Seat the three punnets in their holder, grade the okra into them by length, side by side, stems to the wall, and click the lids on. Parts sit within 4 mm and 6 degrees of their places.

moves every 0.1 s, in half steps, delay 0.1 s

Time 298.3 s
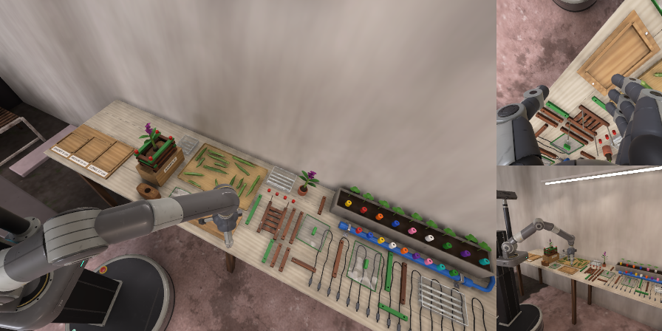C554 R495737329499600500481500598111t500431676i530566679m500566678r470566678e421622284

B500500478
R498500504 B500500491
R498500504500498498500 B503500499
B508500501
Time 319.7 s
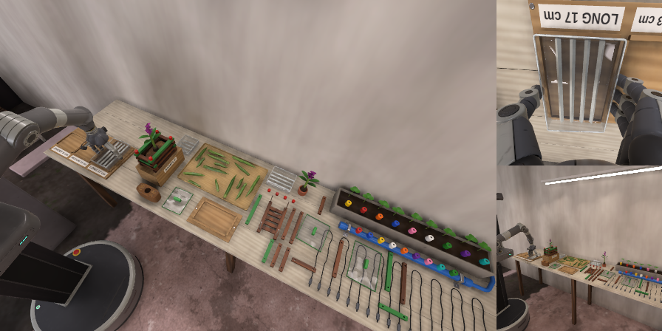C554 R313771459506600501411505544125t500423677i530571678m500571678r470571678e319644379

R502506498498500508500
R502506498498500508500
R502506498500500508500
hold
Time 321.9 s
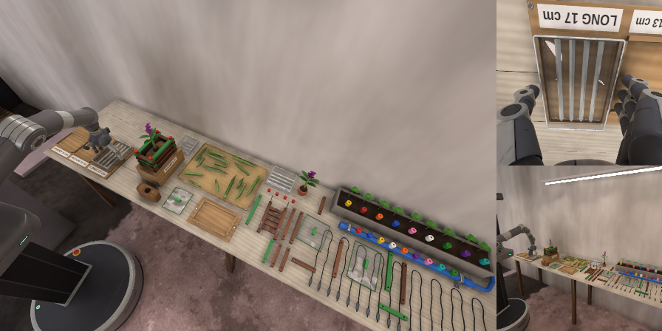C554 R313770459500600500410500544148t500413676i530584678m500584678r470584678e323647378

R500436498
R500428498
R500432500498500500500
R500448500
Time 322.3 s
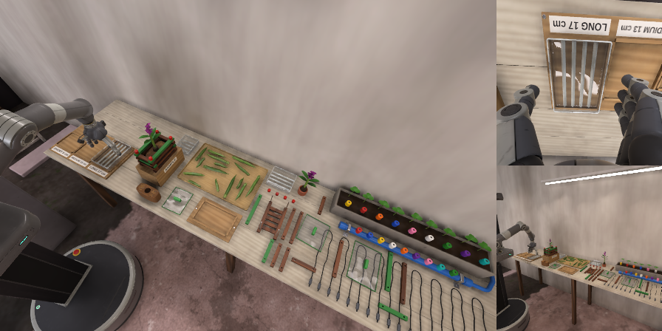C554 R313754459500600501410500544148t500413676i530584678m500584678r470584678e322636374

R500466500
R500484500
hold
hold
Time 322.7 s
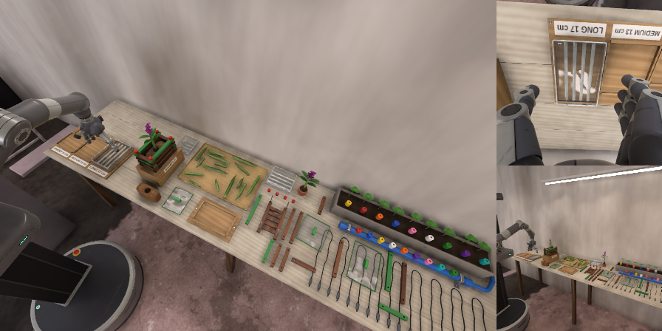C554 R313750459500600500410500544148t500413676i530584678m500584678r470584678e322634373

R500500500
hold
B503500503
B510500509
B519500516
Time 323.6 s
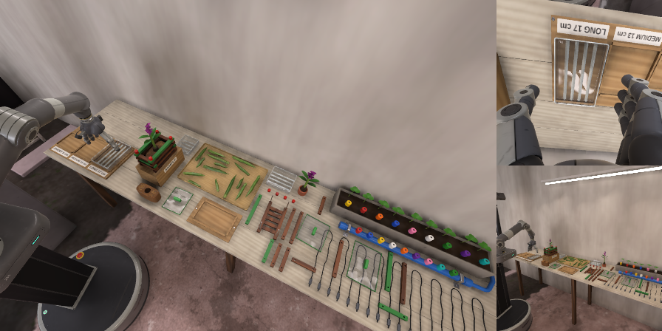C554 R314750460500600500407500536148t500413676i530584678m500584678r470584678e330634374

B552502543
B557502545
B560503549
B564503553
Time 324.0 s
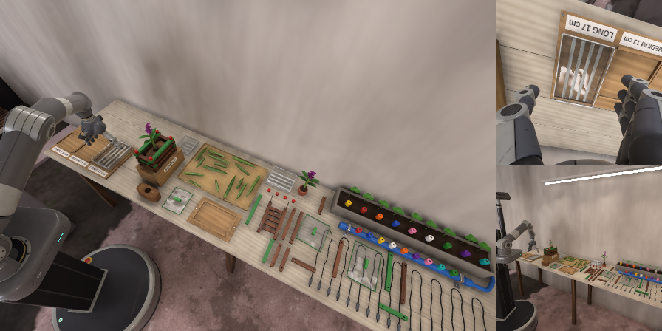C554 R315750460500600500403500524148t500413676i530584678m500584678r470584678e340634376

B567503553
R500500500 B569504555
B569504557
B569504555
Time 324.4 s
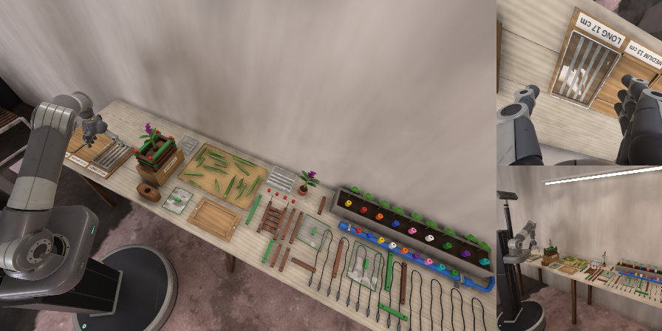C554 R316750460500600500400500507148t500413676i530584678m500584678r470584678e355634382

B569504554
B568504554
B564503551
B561503549
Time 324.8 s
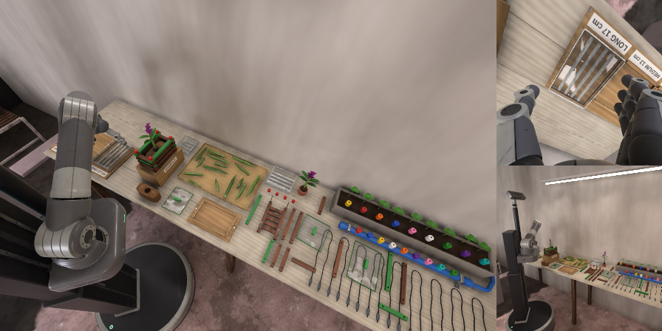C554 R318750461500600500401500490148t500413676i530584678m500584678r470584678e369634391

B557503547
B552503542
B547502536
R500500500 B541502531
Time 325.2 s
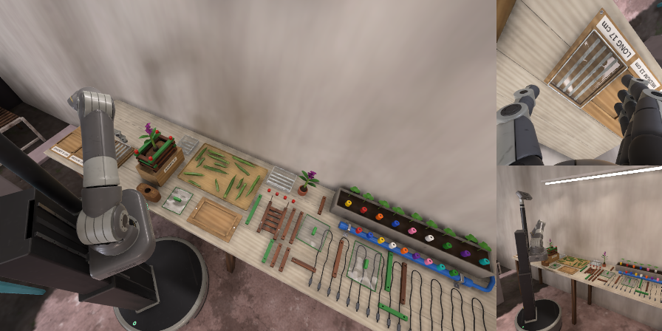C554 R319750462500600500403500474148t500413676i530584678m500584678r470584678e382634402

R502498500 B534502527
B527501521
B520501514
R504500500 B512501509
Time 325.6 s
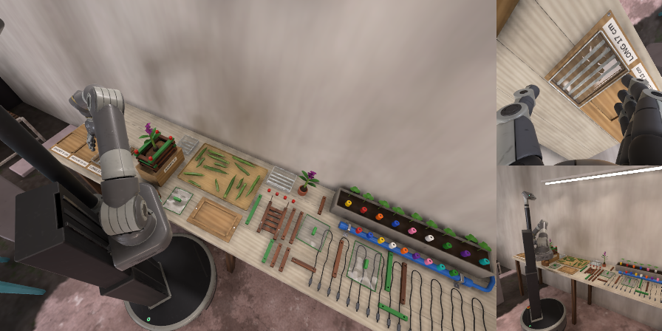C554 R320750463500600500405500468148t500413676i530584678m500584678r470584678e386634407

R502500500
hold
hold
hold
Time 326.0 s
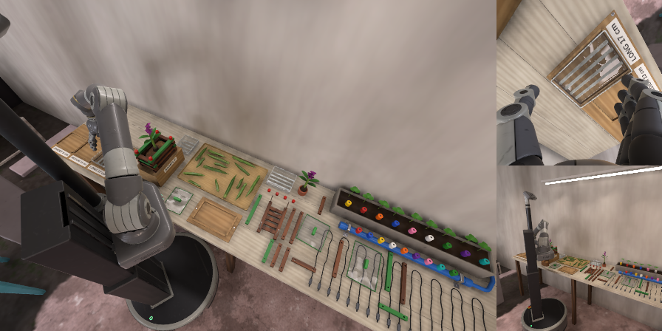C554 R321750463500600500405500468148t500413676i530584678m500584678r470584678e388634408

hold
hold
hold
hold
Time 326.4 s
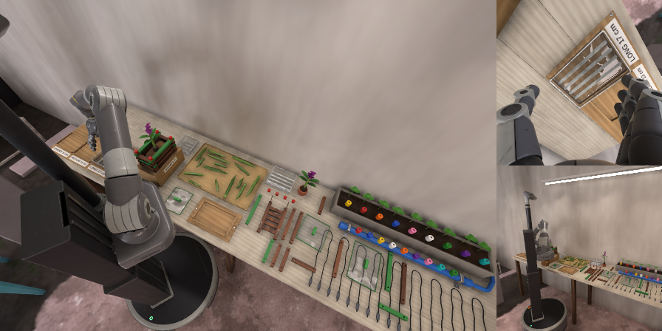C554 R320750463500600500406500467148t500413676i530584678m500584678r470584678e388634408

hold
R512486504t500495500i500506500m500506500r500506500 B500500500
R526472512500502500500
R546452520500504500500t500495500
R564438526500506500500i500501500m500501500
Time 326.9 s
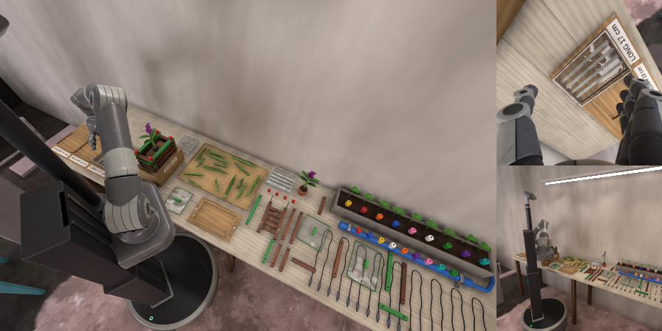C554 R323747464500600500405500468152t500409676i530589678m500590678r470590678e390632407

R578428530500508500500
R588424532498508500500
R594424530498508500500
R598426528500510500500
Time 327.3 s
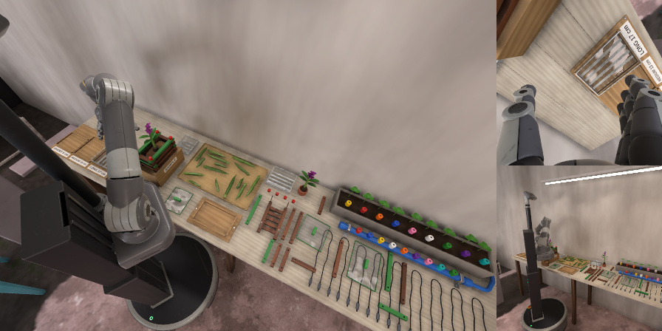C554 R339732471500600500404500473152t500407676i530590678m500590678r470590678e401623404

R602430526500510498500
R604434524498510498500
R606442520498510500500
R610448516500510500500
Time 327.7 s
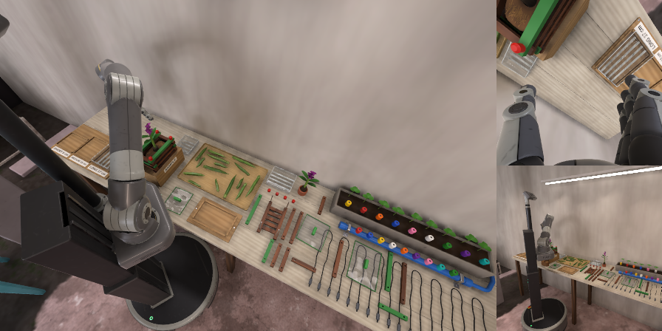C554 R361716477500600500402500480152t500407676i530590678m500590678r470590678e412614399

R616452512500510498500
R616458508498512498500
R618466504498512500500
R622472500500512500500
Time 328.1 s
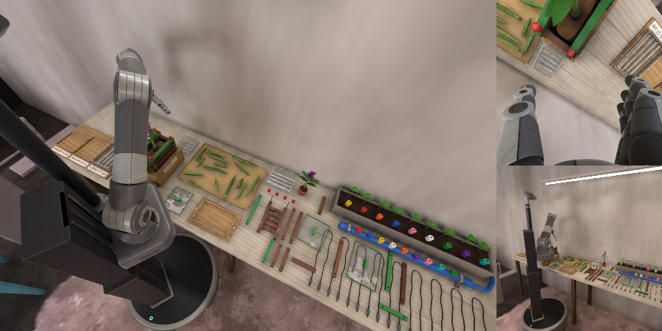C554 R386705480500600500401500488152t500407676i530590678m500590678r470590678e423609393

R624480494500512498500
R622486490500512498500
R622496488500512500500
R624502484500512500500
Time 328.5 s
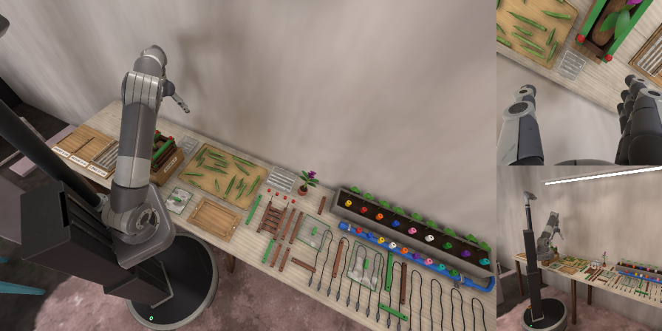C554 R417700479500600500400500498152t500407676i530590678m500590678r470590678e436604385

R624510478498512498500
R622516476498512498500
R620522472500512500500
R618526470500510500500
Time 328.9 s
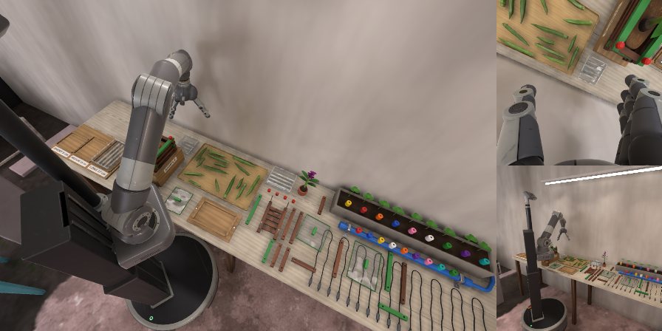C554 R445703475500600500400500507152t500407676i530590678m500590678r470590678e445604380

R614530466500510500500
R612536464500512498500
R612542462500512498500
R610544460500510500500
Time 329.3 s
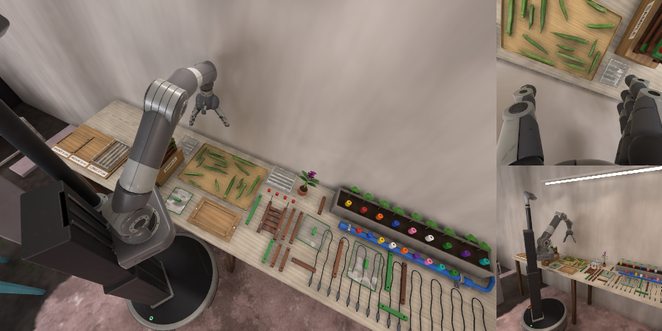C554 R467709469500600500401500515152t500407676i530590678m500590678r470590678e452606377

R608548458500510500500
R606550458500512498500
R604550458500510498500
R604550456500510500500
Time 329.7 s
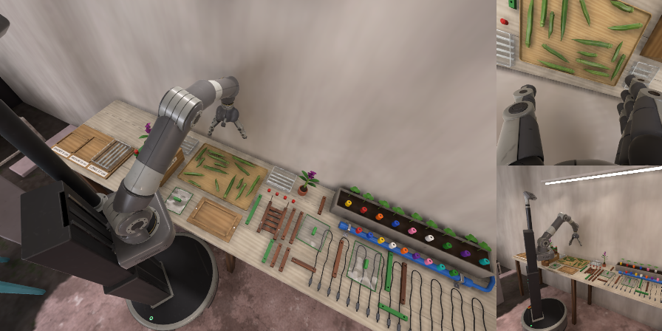C554 R494721459500600500403500524152t500407676i530590678m500590678r470590678e465612375

R604552456502510500500
R604552456502510498500
R606552456500512498500
R604552458500512498500
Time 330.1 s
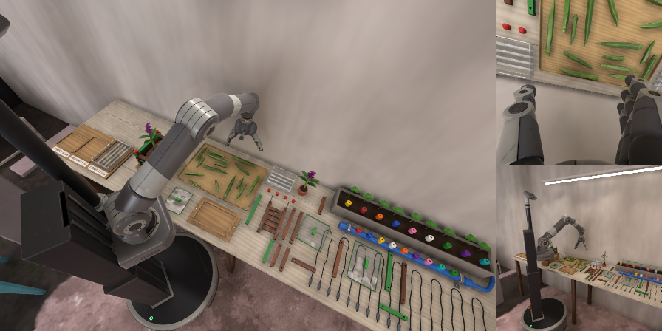C554 R518733449500600500405500531152t500407676i530590678m500590678r470590678e476620373

R606552458500510498500
R604552456500510500500
R604552456500510500500
R602552458502510498500
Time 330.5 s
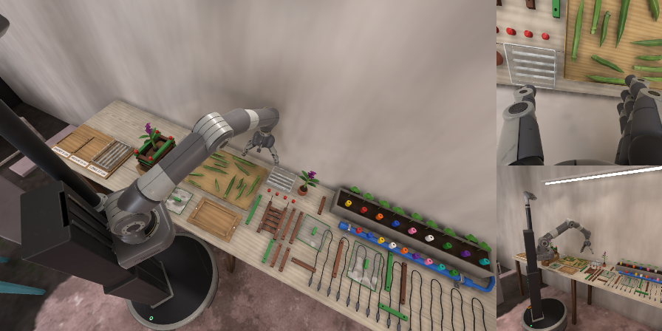C554 R541745440499600499408499539152t500407676i530590678m500590678r470590678e487634371

R586556464502508498500
R566558472500506498500
R538550486500504498500
R514538496
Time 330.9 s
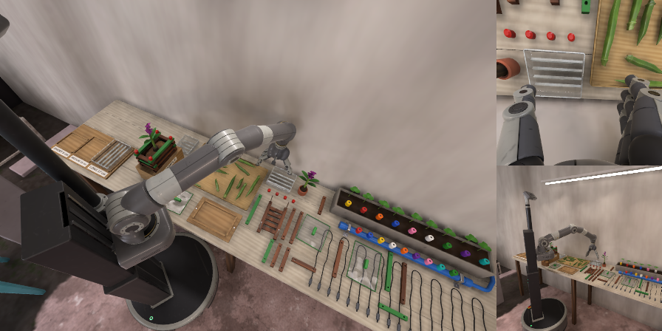C554 R559757433499600500410499544152t500407676i530590678m500590678r470590678e494648371

R500520500
hold
hold
hold
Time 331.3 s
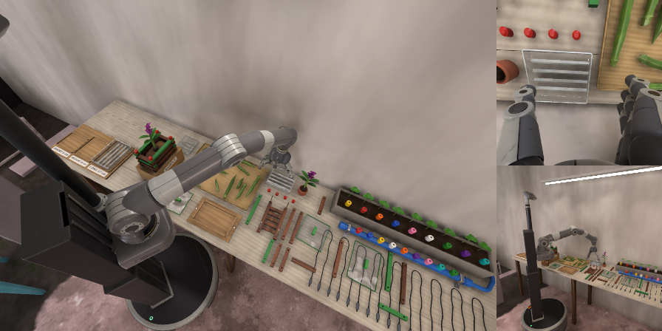C554 R559761433500600500411500545152t500407676i530590678m500590678r470590678e495650371

R514506494
R528514486
R542522478
R546526476
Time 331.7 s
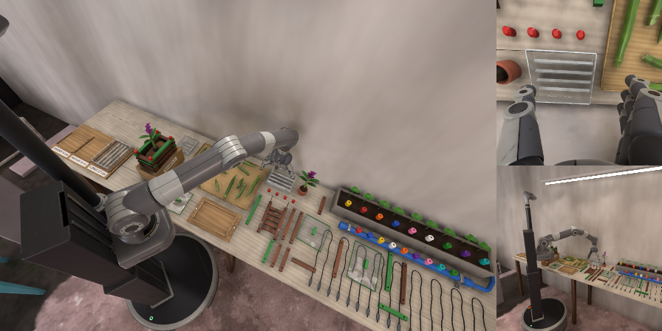C554 R562763431500600500410500545152t500407676i530590678m500590678r470590678e496653371

R534538482
R520544490
R510540496
R504528500
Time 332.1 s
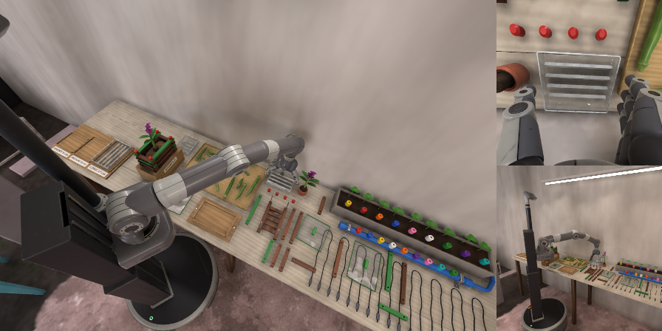C554 R570770427499600500410499545152t500407676i530590678m500590678r470590678e499664371

R500516500
hold
hold
Rt500505500i500496500m500496500r500496500
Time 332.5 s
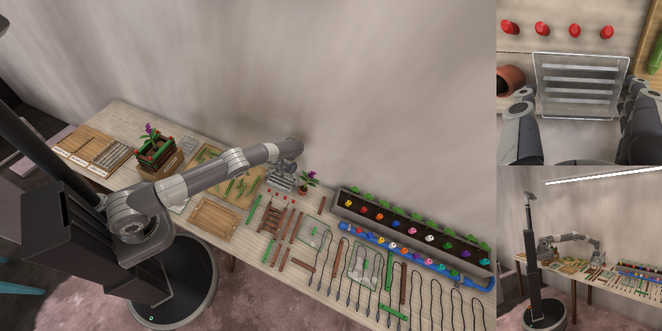C554 R570775427500600500410500545152t500407676i530590678m500590678r470590678e499667371

Rt500512500i500488500m500488500r500488500
Ri500488500m500488500r500489500
Rt500509499i500490499m500490499r500490499
Rt500500501i500502500m500502500r500502500
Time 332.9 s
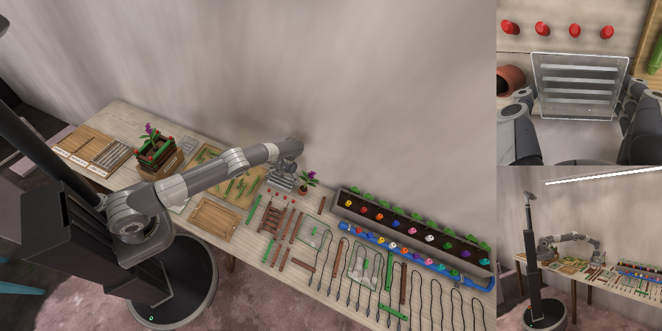C554 R570774427500600500410500545144t500414675i530581678m500581678r470581678e499667371

Rt500504503i500502501m500502501r500502501
Rt500508505i500500502m500500502r500501502
Rt500507503i500497502m500497502r500498502
Rt500508501i500493501m500493501r500494501
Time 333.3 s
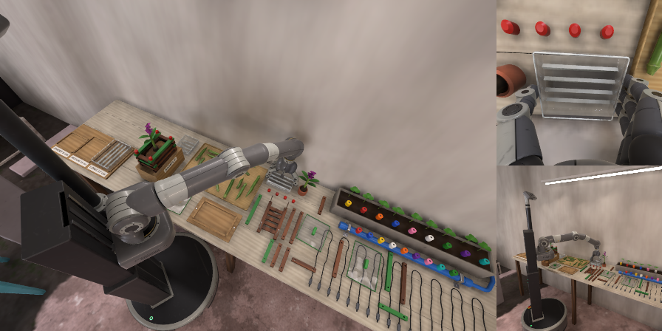C554 R570774427500600500410500545144t500416677i530583679m500583678r470583679e499667371

R498500500t500507501r500493501
hold
R500496500t500508502i500496501m500496501r500497500
R500486500i500497501m500497501
R498470500
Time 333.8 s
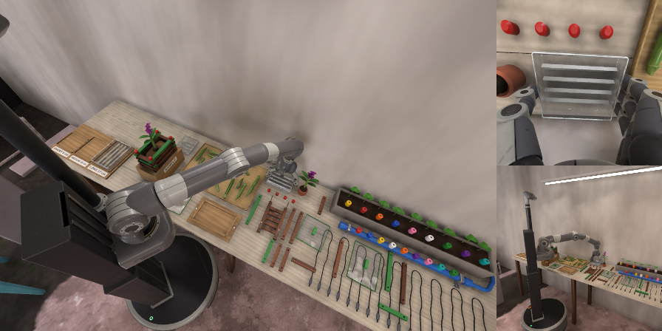C554 R570774427500600500410500545142t500415676i530580678m500580678r470580679e499666371

R488454502
R476448504
R456454510
R442468512
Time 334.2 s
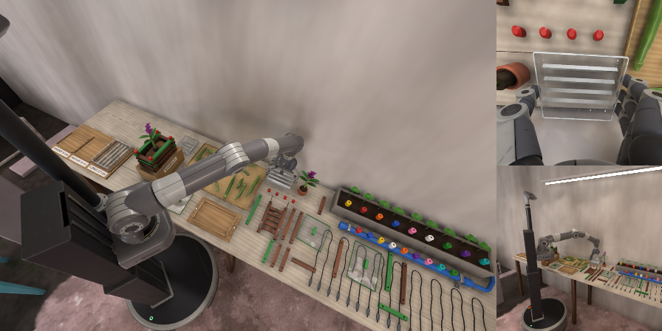C554 R567764428500600500411500545142t500416677i530581678m500581678r470581678e497653370

R452478510
R468482506
R484476504
R492464502
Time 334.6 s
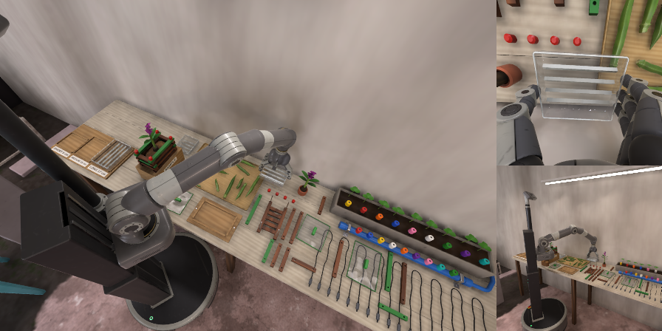C554 R557759430500600500411500545142t500416677i530581678m500581678r470581678e494644369

R472456506500498500500
R446456514500496500500
R414472522500494500500
R390490526500492502500e466444500
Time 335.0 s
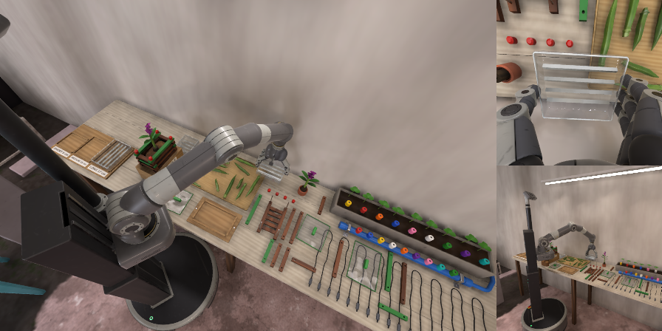C554 R551751432501600500410500543142t500416677i530581678m500581678r470581678e490636368

R380500528498490502500e464452504
R380500530498490502500e460456512
R380500532500490502500
R380498530500490500500
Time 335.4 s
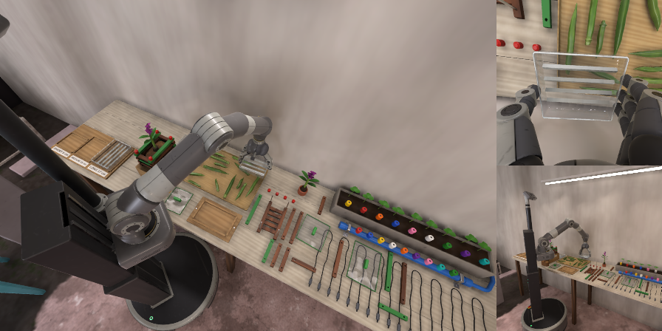C554 R522750438500600500407500536142t500416677i530581678m500581678r470581678e479622370

R382500528500490500500
R384500528500490502500
R394500526500490502500
R408498522500492502500
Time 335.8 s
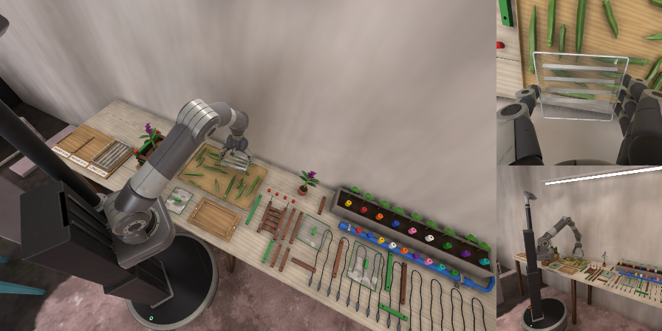C554 R499750444501600500405500530142t500416677i530581678m500581678r470581678e472617373

R432498516500494502500
R458500510
R482500506
hold
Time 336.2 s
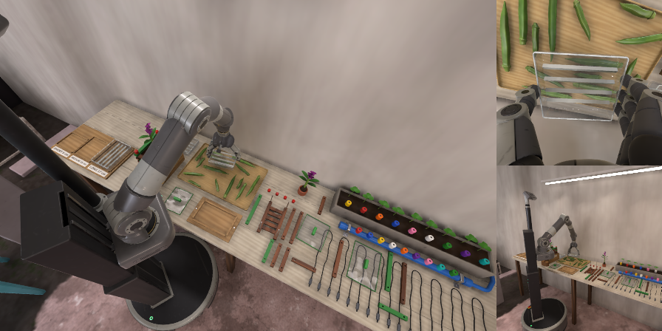C554 R483750447500600500403500525142t500416677i530581678m500581678r470581678e466614377

hold
hold
hold
Rr500496501
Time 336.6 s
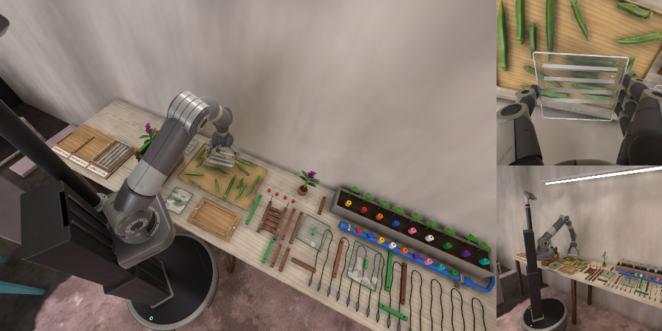C554 R483750448500600500403500525142t500416677i530581678m500581678r470581678e466614377

R502500500
hold
hold
hold
B497500498
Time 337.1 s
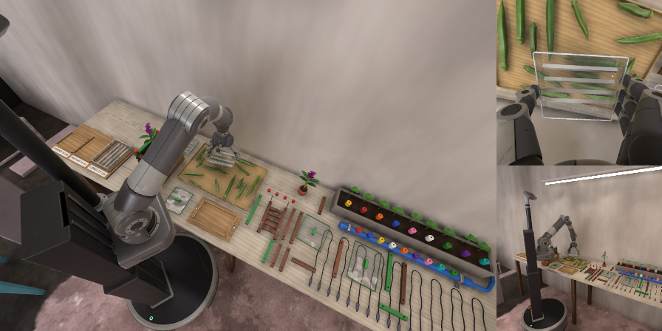C554 R483750448500600500403500525142t500416677i530581678m500581678r470581678e466614377

B490500493
B479500486
B467501479
R498496496 B458501473
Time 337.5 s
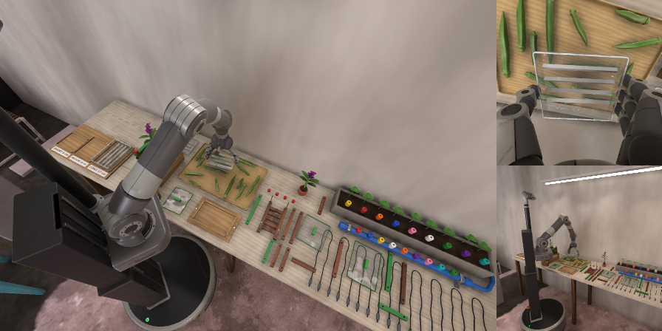C554 R482750442499600500404499528142t500416677i530581678m500581678r470581678e463614373

B450501469
B443502464
R500500500500500498500 B438502460
B436502459
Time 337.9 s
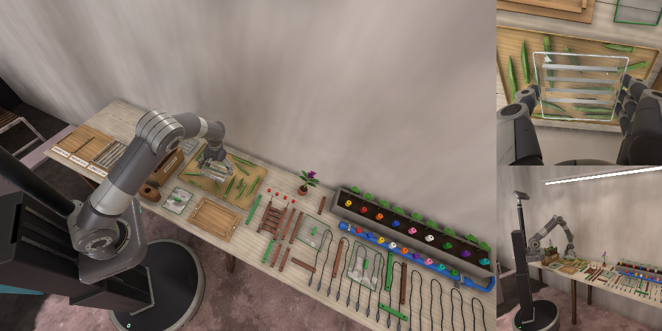C554 R474750422500600500408500538142t500416677i530581678m500581678r470581678e449614356

B435502458
B437503458
B440502461
B445502466
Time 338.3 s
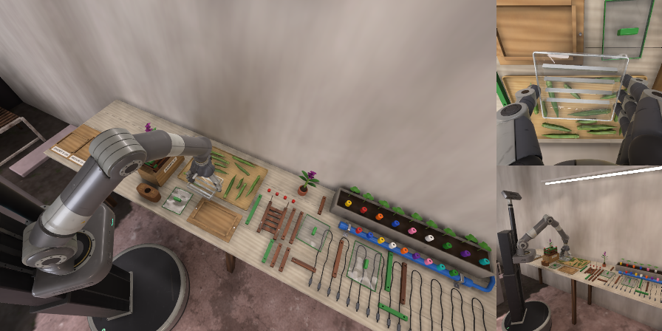C554 R461750398500600500413500550142t500416677i530581678m500581678r470581678e428614337

B452502469
R500500500 B461501474
B470501483
B481501488
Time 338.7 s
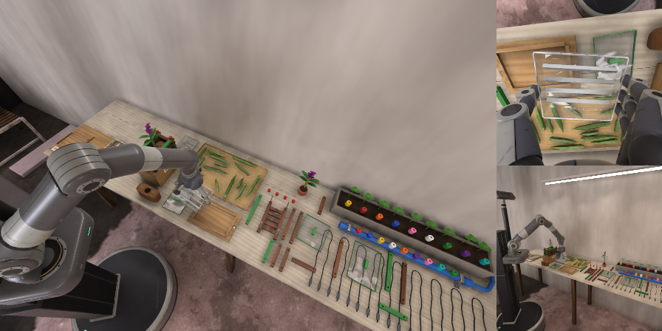C554 R449750383500600500418500558142t500416677i530581678m500581678r470581678e408614323

R500500502 B492500495
hold
hold
hold
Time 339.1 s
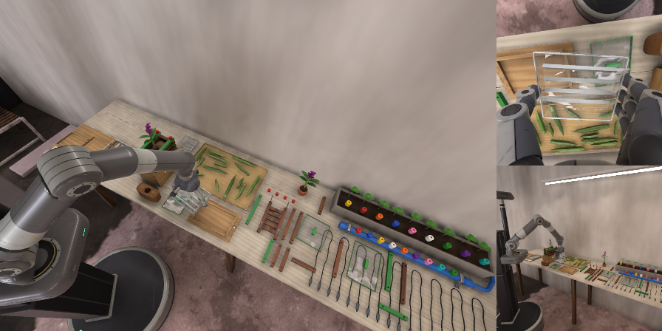C554 R448750382500600500419500558142t500416677i530581678m500581678r470581678e406614322

hold
R484494496500502500500 B500500500
R464488492500506500500
R434476488500512500500
